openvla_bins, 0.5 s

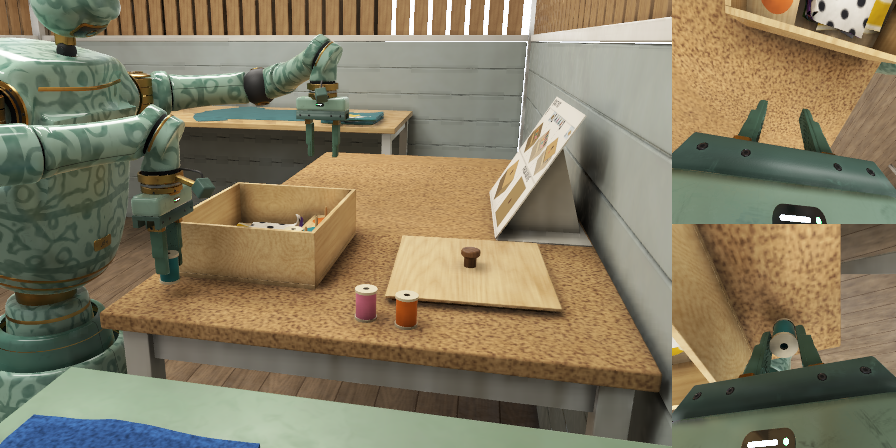R -273 63 995, 1 96 28, -24 28 -93, 33. L -29 -166 1384, 0 96 29, -97 -7 23, 46. Base. Camera 1202, 0 -96 -29

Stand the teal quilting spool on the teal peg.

131 72 112 128 128 129 67 128 128 128 128 128 128 106 128 128 128
